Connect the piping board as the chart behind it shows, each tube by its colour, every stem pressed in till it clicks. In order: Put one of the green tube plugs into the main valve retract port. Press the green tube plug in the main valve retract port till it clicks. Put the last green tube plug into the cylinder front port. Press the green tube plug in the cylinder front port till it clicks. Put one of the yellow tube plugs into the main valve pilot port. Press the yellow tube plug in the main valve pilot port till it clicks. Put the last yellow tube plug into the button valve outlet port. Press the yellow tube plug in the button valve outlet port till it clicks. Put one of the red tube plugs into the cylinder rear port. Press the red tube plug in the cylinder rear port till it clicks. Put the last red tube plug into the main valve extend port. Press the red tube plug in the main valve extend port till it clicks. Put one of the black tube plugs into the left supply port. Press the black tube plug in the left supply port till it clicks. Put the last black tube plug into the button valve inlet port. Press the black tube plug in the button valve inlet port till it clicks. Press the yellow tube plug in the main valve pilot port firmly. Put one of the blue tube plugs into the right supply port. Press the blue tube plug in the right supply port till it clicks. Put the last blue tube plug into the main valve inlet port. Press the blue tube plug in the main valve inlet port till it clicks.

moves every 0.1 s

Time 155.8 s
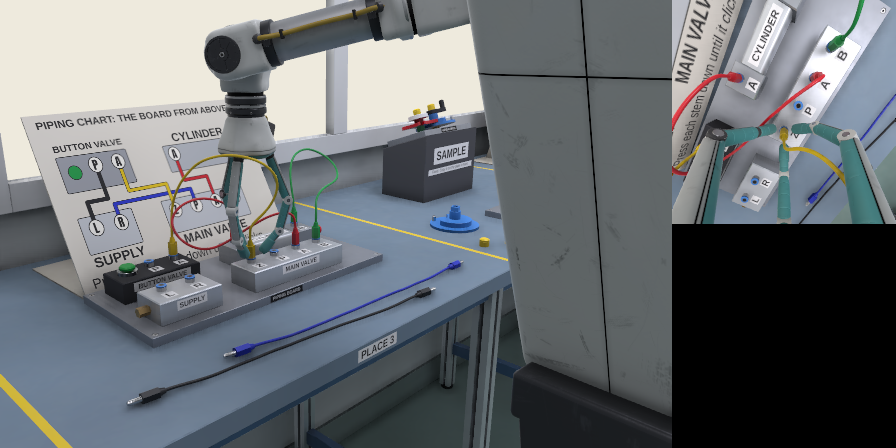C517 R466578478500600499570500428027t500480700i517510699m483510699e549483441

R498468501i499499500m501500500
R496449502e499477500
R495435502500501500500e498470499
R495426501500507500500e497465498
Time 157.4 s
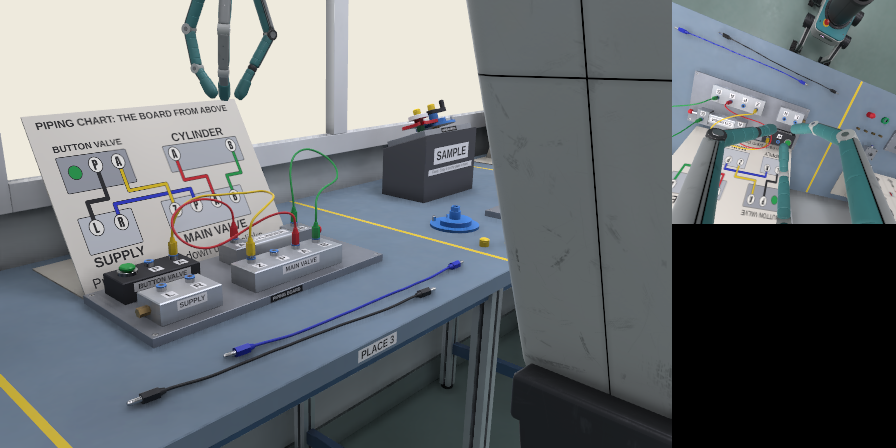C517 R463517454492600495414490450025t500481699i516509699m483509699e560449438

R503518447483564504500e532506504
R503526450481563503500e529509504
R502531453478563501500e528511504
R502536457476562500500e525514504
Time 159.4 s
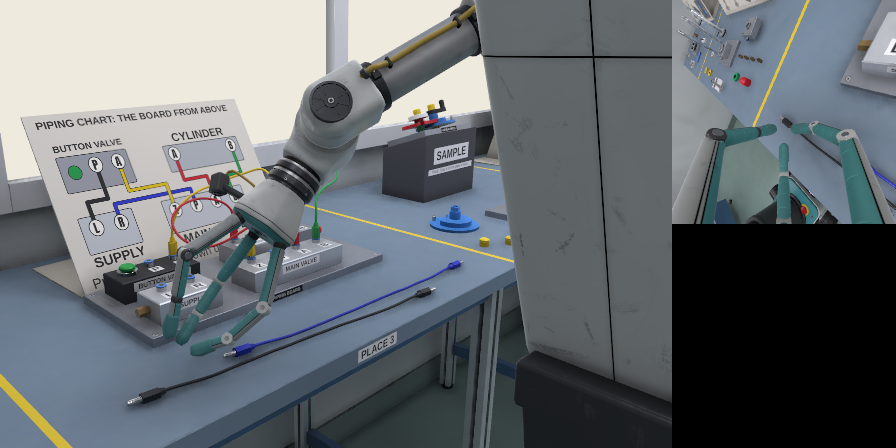C517 R457581408446572456556570545025t500481699i516509699m483509699e573478443

hold
R500499498
R500499498
hold
hold
R501499498
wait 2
R500499498
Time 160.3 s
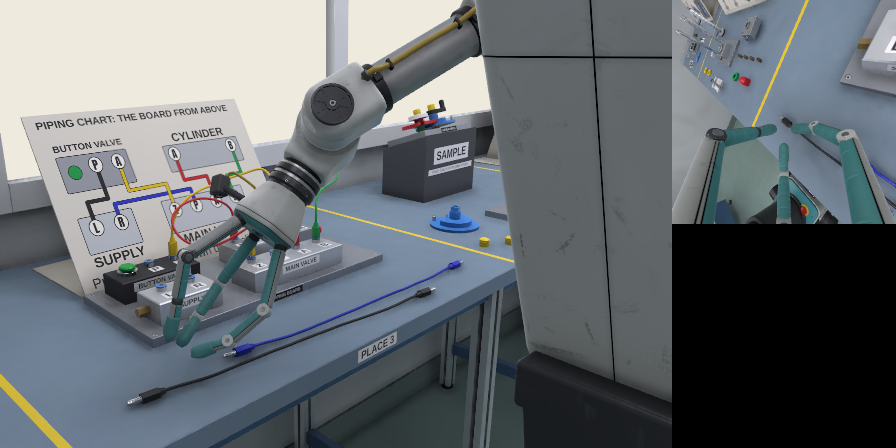C517 R457581408446572457556570545025t500481699i516509699m483509699e573477443

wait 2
R495505495
R489512491
R484518488
R483520487
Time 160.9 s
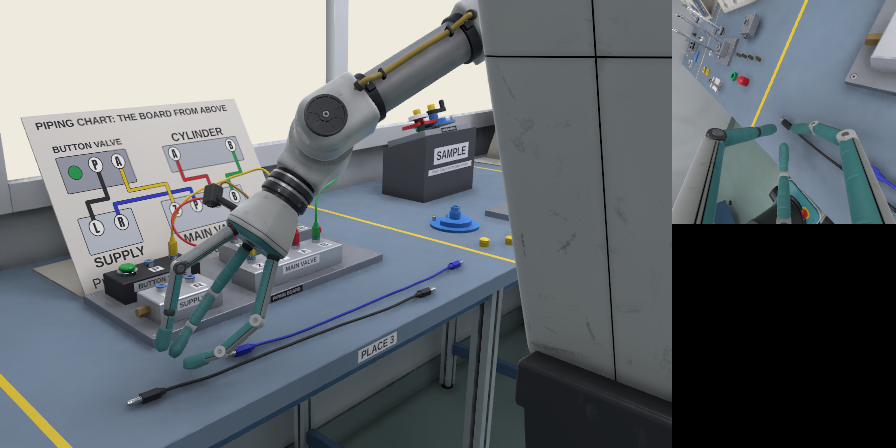C517 R455584406446572456556570545025t500481699i516509699m483509699e569479443

R485518487
R488516488
R490512491501499500500
R492509492t500502500i498499500m502499500
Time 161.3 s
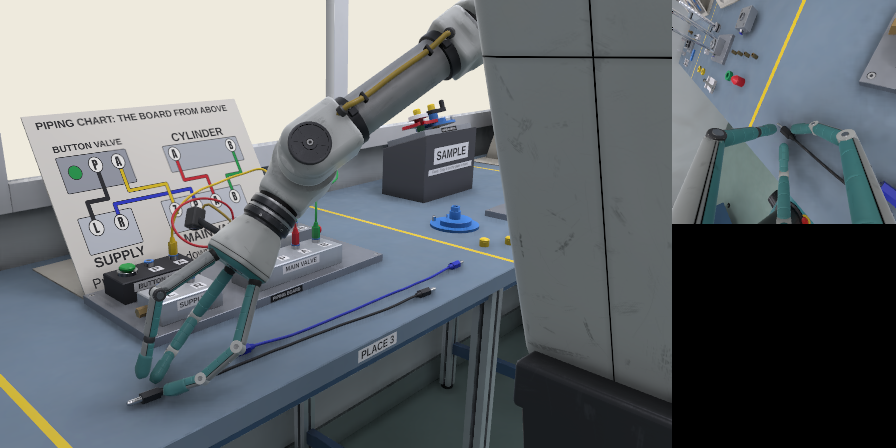C517 R450591402446572456556569545025t500481699i516509699m483509699e562482443

R495506494i497498499m504498499
R497504496t500508497i489494496m511494496
R499503498t500503500i497498500m503499500
Rt500502501m501500502
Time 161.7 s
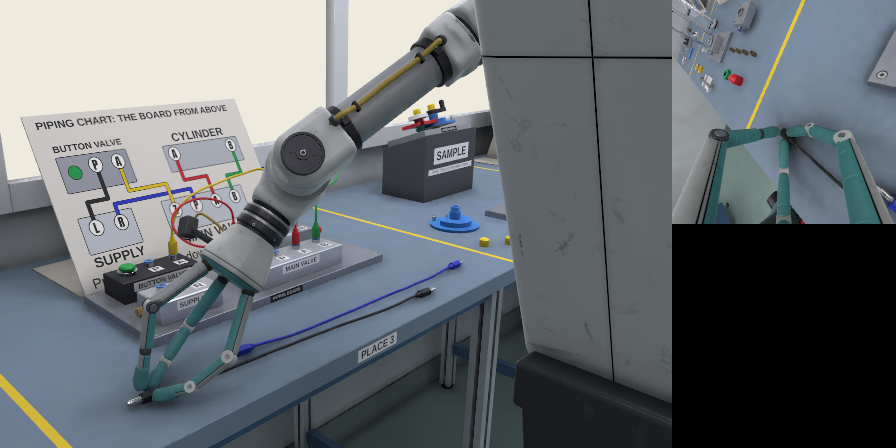C517 R449593401446572456556569545011t500487698i510505697m489505697e559483442

Rt500497502i503503502m497502502
Rt500505498i492496497m509496497
R500500498t500512495i483491493m517492493
Rt500518492i475486488m525487488
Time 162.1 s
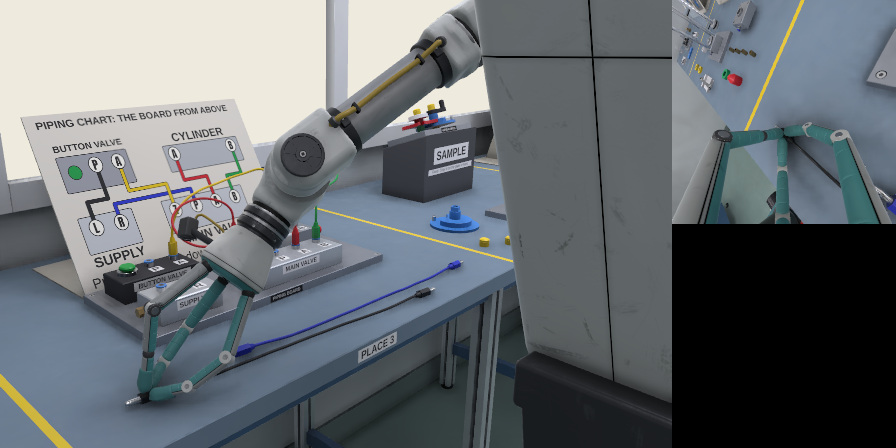C517 R449593401446572456556569545003t500494696i509501697m491501697e559484442

Rt500514494i476489489m524489489
R500499498t500510496i475490488m524490488
Ri476490489m524490489
hold
hold
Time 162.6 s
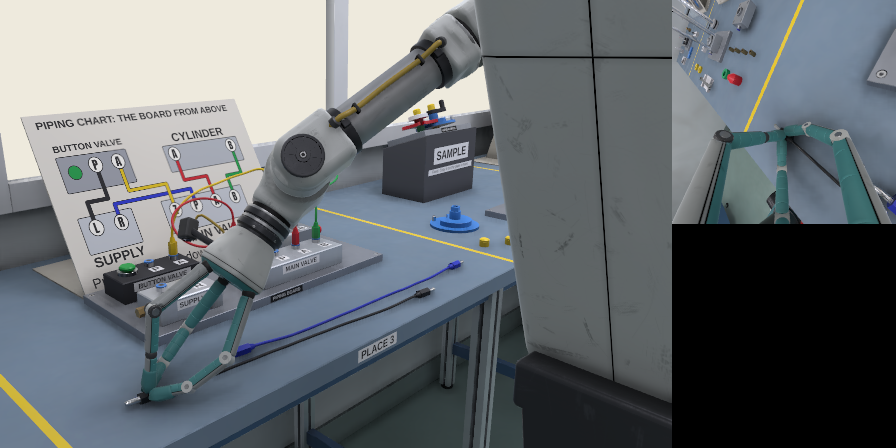C517 R449593401446572456556569546002t500496694i509501697m491501697e559484442

R500488501
R499477504501500500500
R497469508506496500500e503478501
R497469510512491500500e495470500
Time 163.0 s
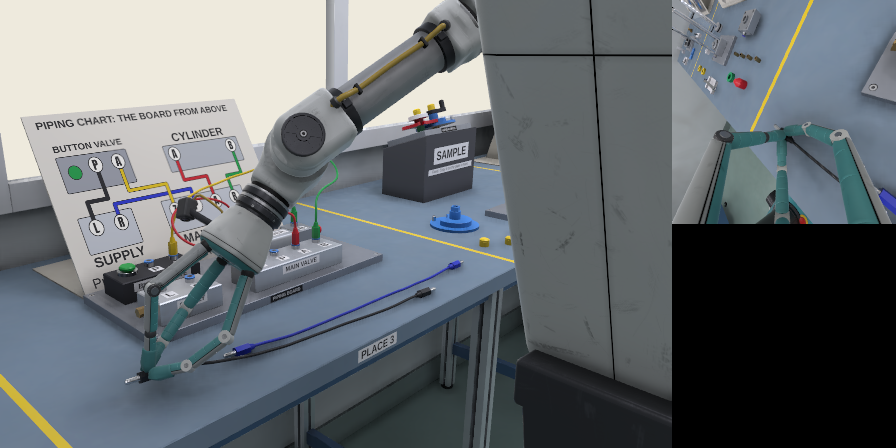C517 R448586404447574458555568549001t500496694i509501697m491501697e561480443

R496474510517487500500e491467499
R496480509519486499500e489471498
R497483509519486499500e492483498
R497485508519486499500e498493499
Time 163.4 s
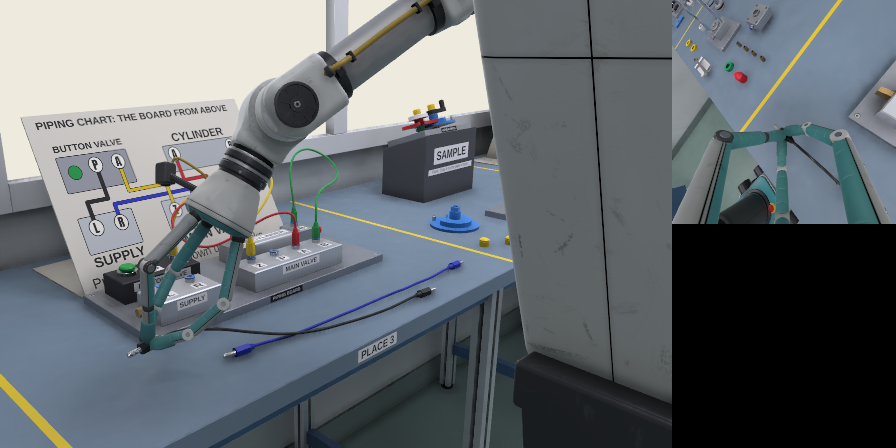C517 R448580408454582466546555570001t500496694i509501697m491501697e557470442

R497486509520486499500e501500500
R496487510520486500500
R497488509520486500500e496495499
R496489509520486500500e496499499
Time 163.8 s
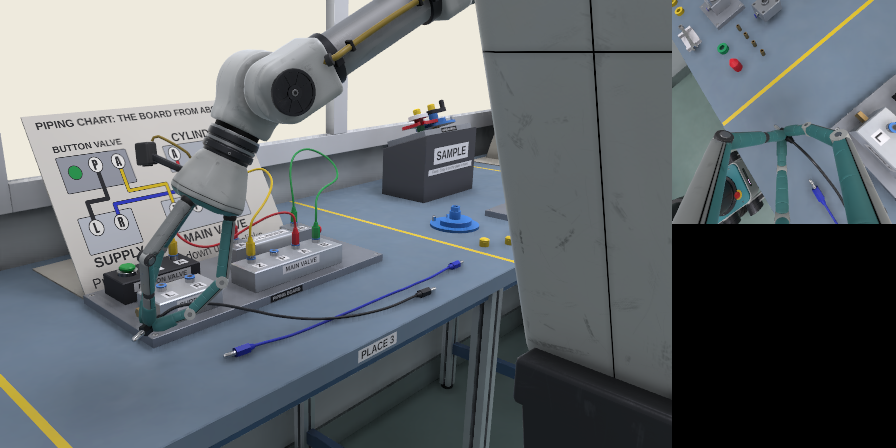C517 R447577412459589479532536587001t500496694i509501697m491501697e556468442

R497489509520486499500e495498500
R497489510520486499500
R497489510520485500500
R497490510520485500500
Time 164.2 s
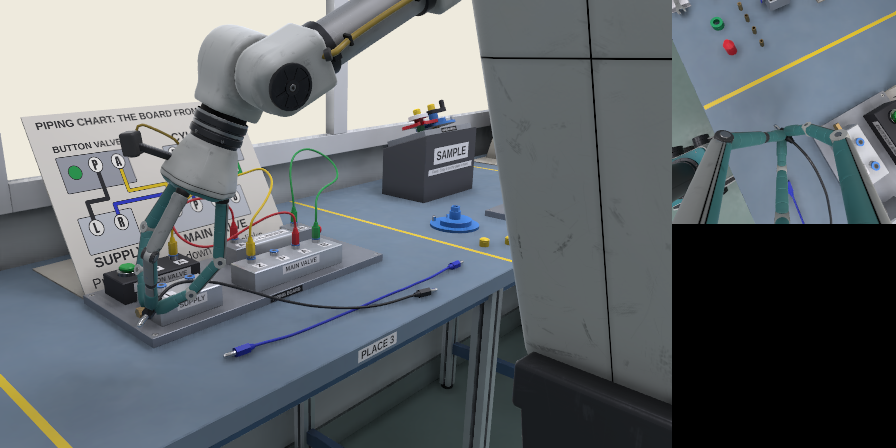C517 R446574417462592493517514598001t500496694i509501697m491501697e554467441

R497491510519486500500e496500499
R497492511519486499500e497504500
R497492511520486499500
R497492511520486499500
